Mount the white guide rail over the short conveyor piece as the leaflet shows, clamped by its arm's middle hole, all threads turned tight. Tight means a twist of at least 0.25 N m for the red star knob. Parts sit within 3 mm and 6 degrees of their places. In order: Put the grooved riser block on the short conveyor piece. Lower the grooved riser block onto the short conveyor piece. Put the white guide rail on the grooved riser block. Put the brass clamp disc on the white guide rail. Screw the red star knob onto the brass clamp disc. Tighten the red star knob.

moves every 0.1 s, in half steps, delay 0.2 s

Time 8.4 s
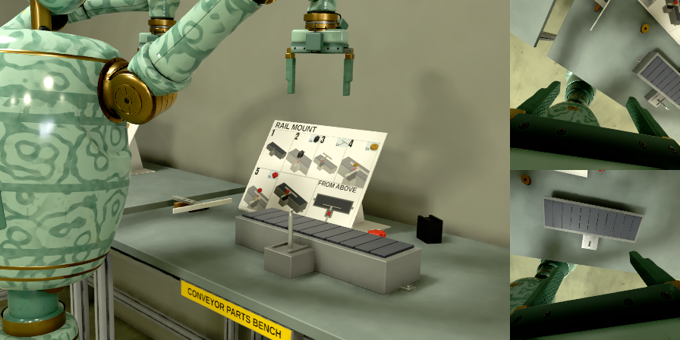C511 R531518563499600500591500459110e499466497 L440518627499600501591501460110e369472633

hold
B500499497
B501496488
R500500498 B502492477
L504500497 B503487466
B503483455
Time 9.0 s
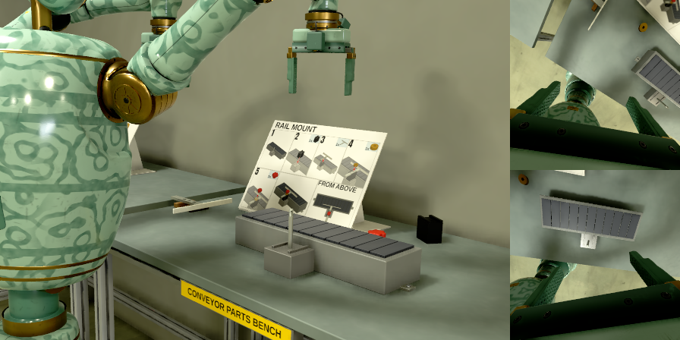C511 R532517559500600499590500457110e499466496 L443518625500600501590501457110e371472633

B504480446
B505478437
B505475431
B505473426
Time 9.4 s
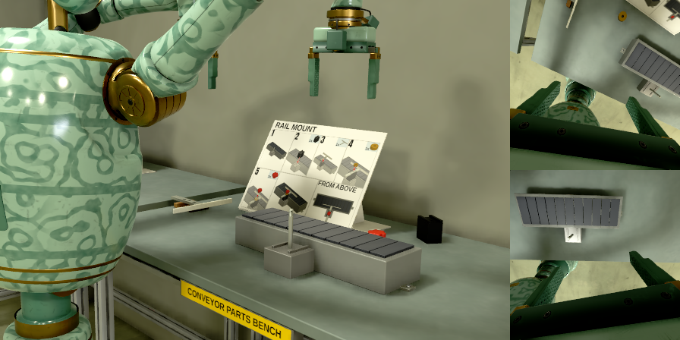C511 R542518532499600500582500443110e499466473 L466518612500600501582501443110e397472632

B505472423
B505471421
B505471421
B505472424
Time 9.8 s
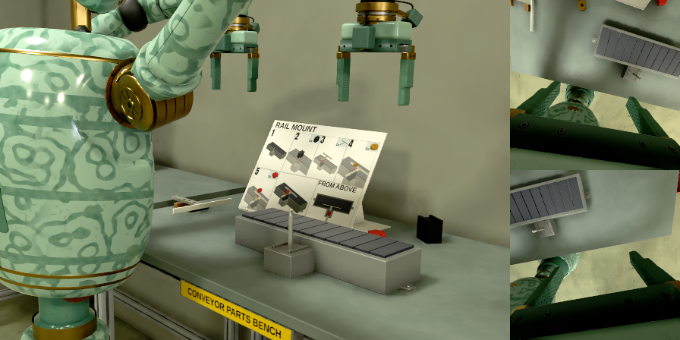C511 R548518493499600500567501425110e493466446 L492518588500600501567501426110e430472623

B505473428
B504476434
B504478440
B504481449
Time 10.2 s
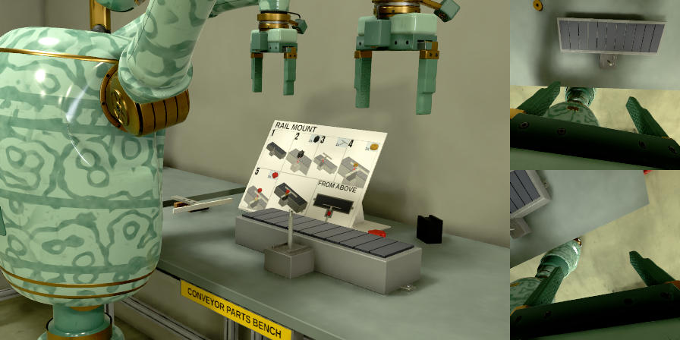C511 R546518459499600500551501414110e484466427 L510518564500600501551501414110e452472612

B503485459
B502489470
B502494482
B501497492
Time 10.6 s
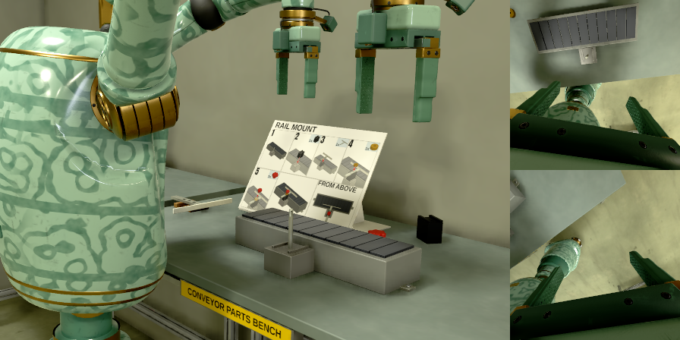C511 R540518433499600500537501407110e472466408 L520518542500600501538501407110e473472597

B502498492
B505497484
B509495473
B512493462
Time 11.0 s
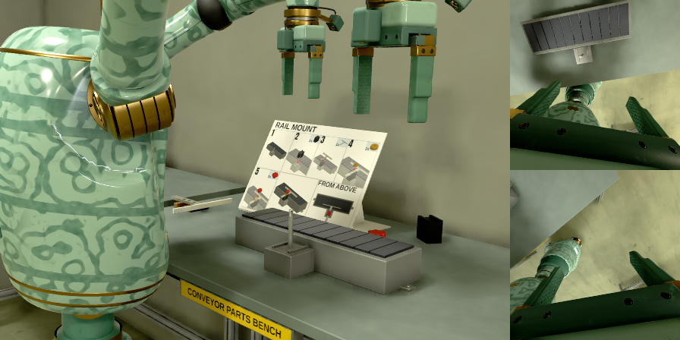C511 R538517429499600500534500406110e470466406 L522518539500600501534501406110e477472594

B515490451
B518488442
B520487435
B521486429
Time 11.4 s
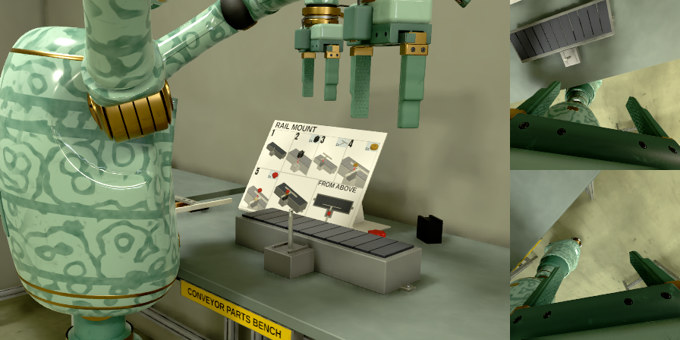C511 R533518414499600500523500403110e464466401 L530518525500600501523501403110e489472587

B523484424
B524484422
R500500498 B524484421
B524484421
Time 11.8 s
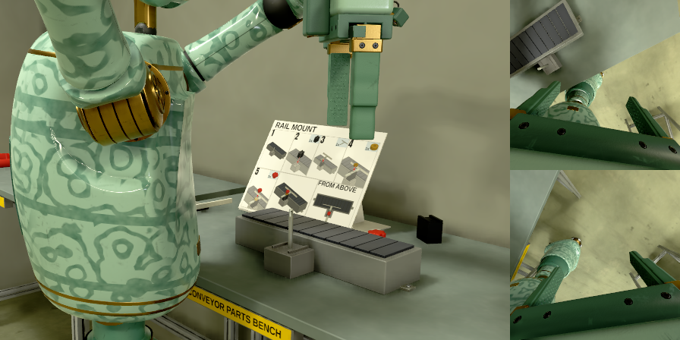C511 R517518386499600501498500400110e445466389 L541518494500600501498501400110e519472562

B524484423
B522485428
B520486435
B518488442
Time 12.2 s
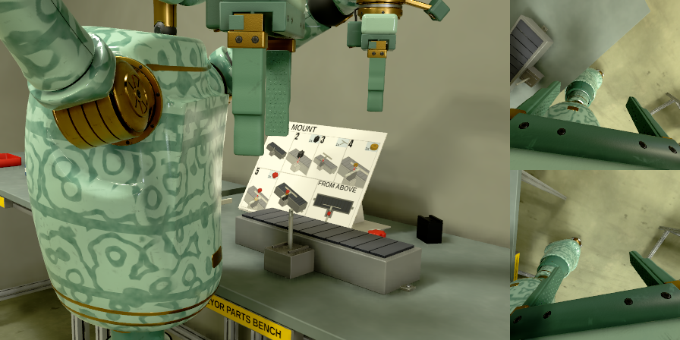C511 R499518366499600501478501402110e431466384 L544518467500600501478501402110e534472542

B515490450
B512492460
B510494470
B506497481
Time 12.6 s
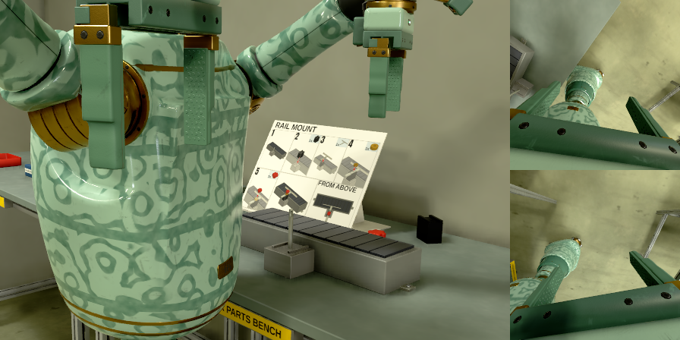C511 R480518352500600501461501408110e414466382 L542518443501600501461501408110e547472515

hold
hold
hold
hold
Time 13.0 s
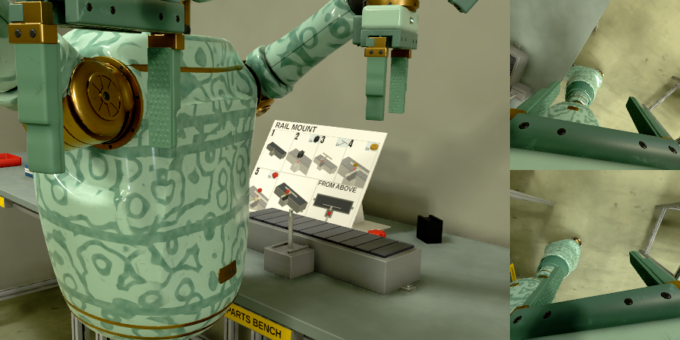C511 R476518350500600501458501409110e411466382 L541518439501600501458501409110e549472510

hold
hold
hold
L504504516500494500460
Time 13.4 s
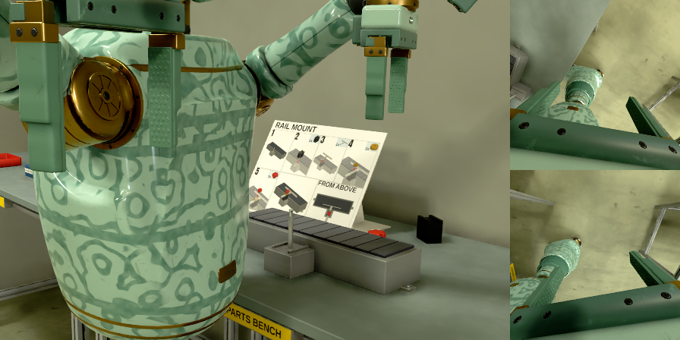C511 R476518350499600501458500409110e411466382 L541518439501600501458501409110e549472510

L513512535500488500500
L525522563500478500500
L535532588500470500500
L541538605500462500500
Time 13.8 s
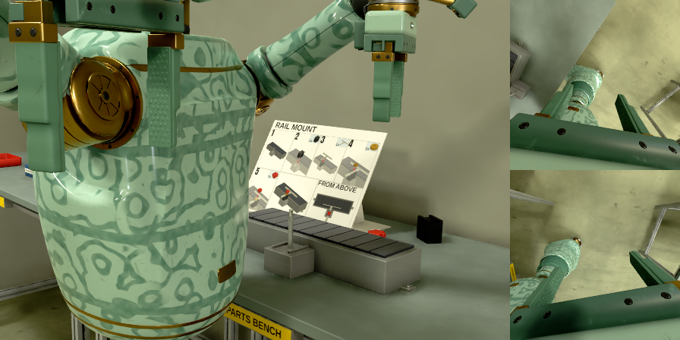C511 R476518350500600501458501409110e411466382 L543520444501600501464501407070e551472514

L542542615500458500500
L545544619500458500500
L545544619502458502500
L545544619502456502500
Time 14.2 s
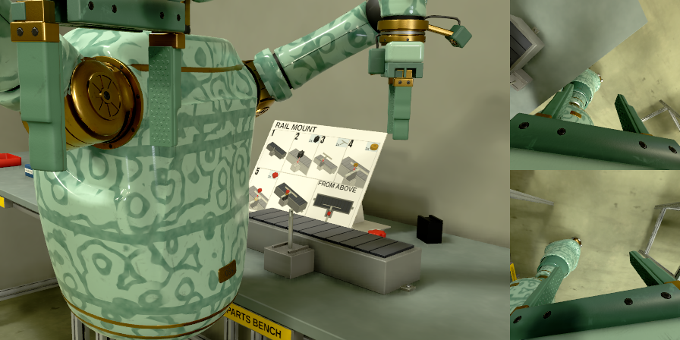C511 R476518350500600501458501409110e411466382 L553530470501600499495499400070e562479542

L545544619502458500500
L545544619502458500500
L545544619502456500500
L545544619502456500500
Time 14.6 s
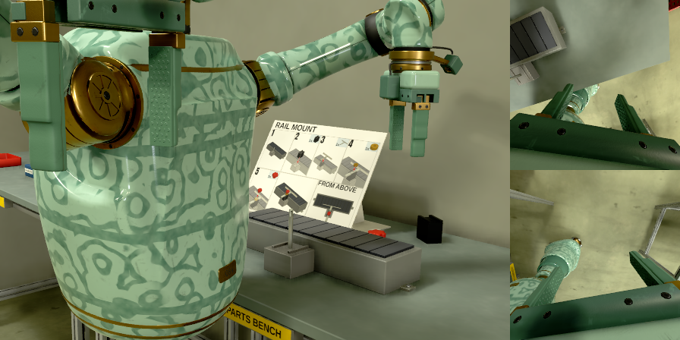C511 R476518350500600501458501409110e411466382 L563540495501600500527500404070e562487568

L545544619500458500500
L545542619500458500500
L545544621502456500500
L545544619502458500500
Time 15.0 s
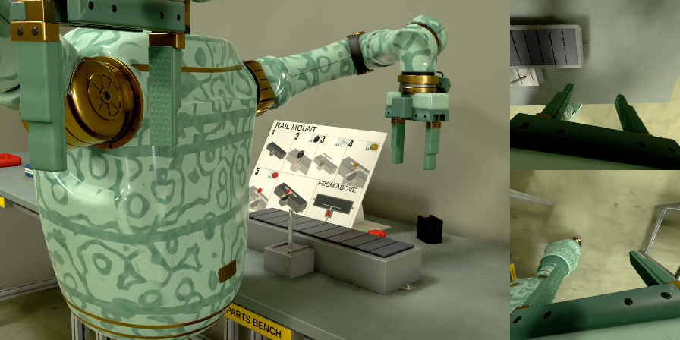C511 R476518350500600501458501409110e411466382 L573550521500600499556499417070e554498591

L545544619502458500500
L545544619502456500500
L547544619502456500500
L547546619502458500500
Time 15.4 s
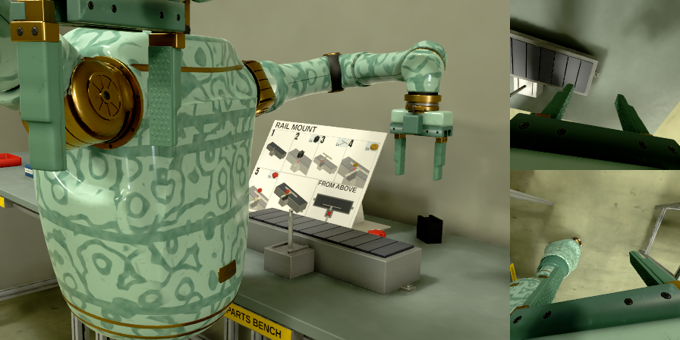C511 R476518350500600501458501409110e411466382 L581558543500600499576499435070e544506603

L545544619502458500500
L545544621502456500500
L547544621500456500500
L547544621500458500500
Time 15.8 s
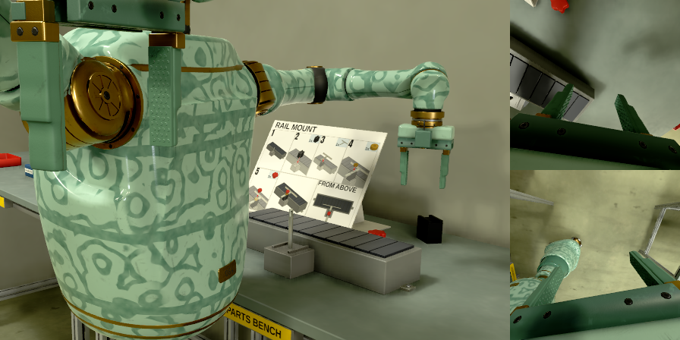C511 R476518350500600501458501409110e411466382 L592569571500600500594500467070e533515612

L545544619502458498500
L544544615502460498500
L544546611502460500500
L540550601502464500500
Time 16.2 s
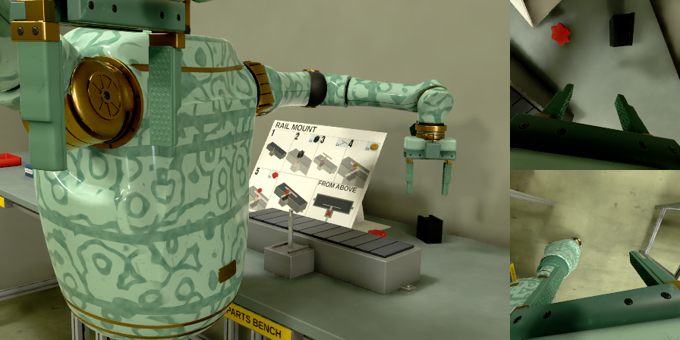C511 R476518350500600501458500409110e411466382 L601578593500600499600500493070e531516613

L534552586502470498500
L524544559501478496500
L513534533502488498500
L506520513
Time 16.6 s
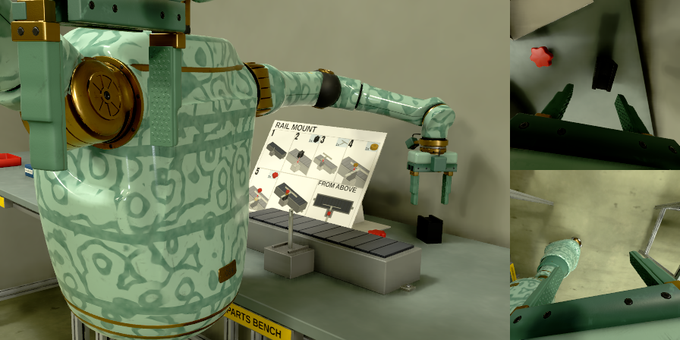C511 R476518350500600501458500409110e411466382 L609589613499600499598501518070e538516608

hold
hold
hold
hold
L500510502
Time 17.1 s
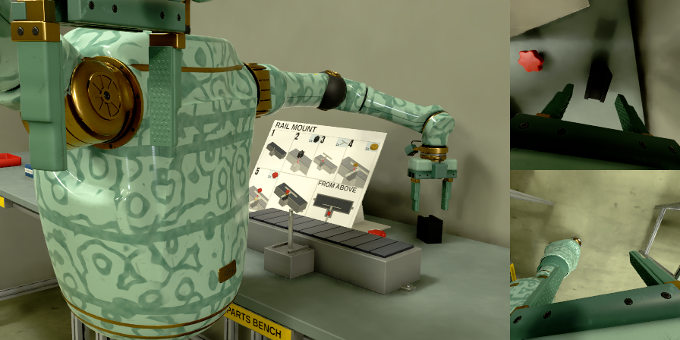C511 R476518350499600501458500409110e411466382 L610592615500600500598500521070e541517606

L501522504
L503538504
L505546503500502498500
L505542503e518510485
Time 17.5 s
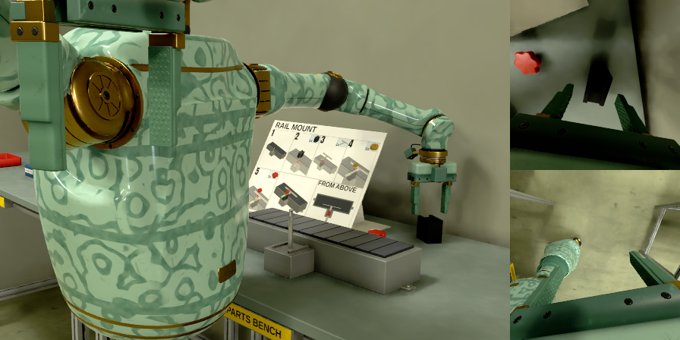C511 R476518350499600501458500409110e411466382 L610596616500600500598500521070e542518606

L503528504e514504488
L500514502
hold
hold
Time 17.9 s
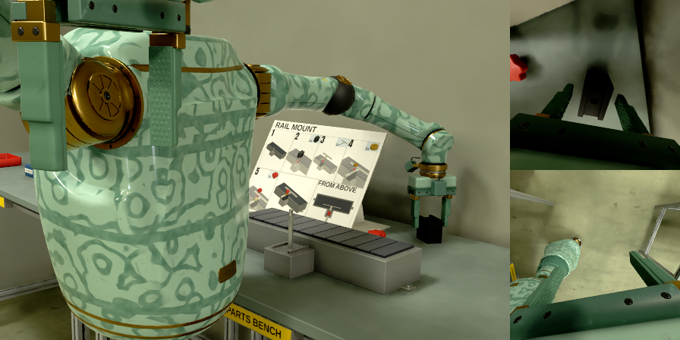C511 R476518350499600501458500409110e411467382 L611604617500600500598500520070e546520602

hold
hold
hold
L500498500
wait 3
L500498500500500500460
L500498500500500500460
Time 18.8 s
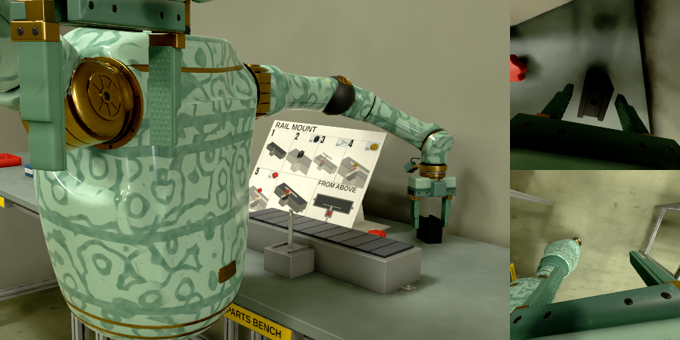C511 R476518350499600501458500409110e411466382 L611604616501600500598499520070e545520602

L500500500500500500460
L500500500500500500490
L498490500500500502490
L498474500500500502490
L494452489500504500500
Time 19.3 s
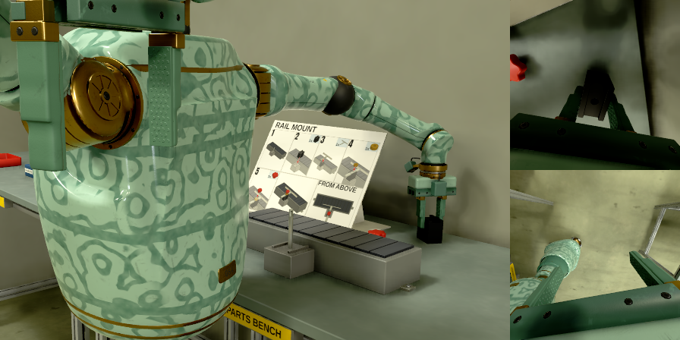C511 R476518350499600501458500409110e411466382 L611604616501600500598499520040e546520602

L485428468500512500500
L473424439500522500500
L461442409500532500500
L454458389500538502500
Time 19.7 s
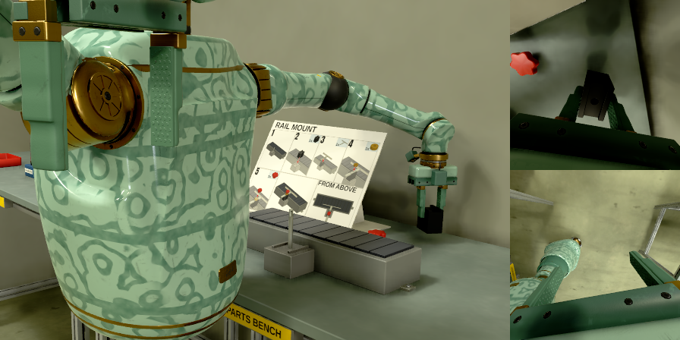C511 R476518350499600501458500409110e411466382 L610594613500600500599500516040e541517607

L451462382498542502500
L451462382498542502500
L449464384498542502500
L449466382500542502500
